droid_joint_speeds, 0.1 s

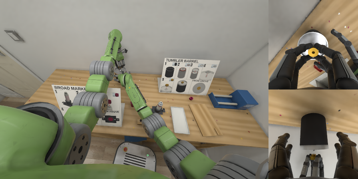R joints -41 22 34 48 153 60 87, 656 252 101, 70 41 -59, -50 86 0, 126, tips 18 -74 147, 18 74 147, -18 74 147, -18 -74 147. L joints 8 64 23 15 45 -127 89, 706 280 159, 0 0 -100, -63 -78 0, 3, tips 19 9 146, 18 -10 146, -18 -10 146, -18 10 146. Torso joints 646. Base. Camera 107 18 684, 58 13 -80, 22 -98 0

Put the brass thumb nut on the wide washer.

[0.00, 0.30, -0.25, -0.25, 0.04, -0.24, 0.12, 0.00, 0.000, 0.000, 0.000, 0.000, 0.000, 0.000, 0.000, 0.000, 0.000, 0.000, 0.000, 0.000, 0.00, 0.01, -0.01, 0.00, 0.00, 0.00, 0.00, 0.99, 0.000, 0.000, 0.000, 0.000, 0.000, 0.000, 0.000, 0.000, 0.000, 0.000, 0.000, 0.000, 0.000, 0.000, 0.000, 0.00]
